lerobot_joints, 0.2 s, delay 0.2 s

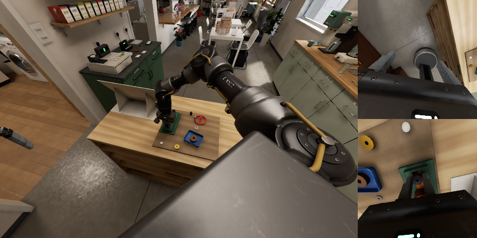R joints 92 24 -130 84 -52 6 -156, 561 -257 76, 0 0 -100, 79 61 0, 27. L joints 119 36 -113 94 -84 23 144, 549 315 360, 0 0 -100, 0 -100 0, 110. Torso joints 870. Head -35 49. Camera 114 -44 713, 54 -37 -76, -57 -82 0
{"right_j1.pos": 92.4, "right_j2.pos": 23.8, "right_j3.pos": -129.5, "right_j4.pos": 83.9, "right_j5.pos": -51.8, "right_j6.pos": 5.9, "right_j7.pos": -156.0, "right_grip.pos": 24, "left_j1.pos": 119.2, "left_j2.pos": 36.3, "left_j3.pos": -113.2, "left_j4.pos": 93.6, "left_j5.pos": -83.5, "left_j6.pos": 22.8, "left_j7.pos": 143.9, "left_grip.pos": 100, "t1.pos": 870.4, "pan.pos": -34.5, "tilt.pos": 49.5}

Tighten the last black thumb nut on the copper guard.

{"right_j1.pos": 91.4, "right_j2.pos": 24.7, "right_j3.pos": -127.1, "right_j4.pos": 83.7, "right_j5.pos": -53.7, "right_j6.pos": 4.9, "right_j7.pos": -145.7, "right_grip.pos": 1, "left_j1.pos": 119.3, "left_j2.pos": 36.3, "left_j3.pos": -113.2, "left_j4.pos": 93.7, "left_j5.pos": -83.6, "left_j6.pos": 22.8, "left_j7.pos": 144.0, "left_grip.pos": 100, "t1.pos": 870.3, "pan.pos": -34.5, "tilt.pos": 49.4}
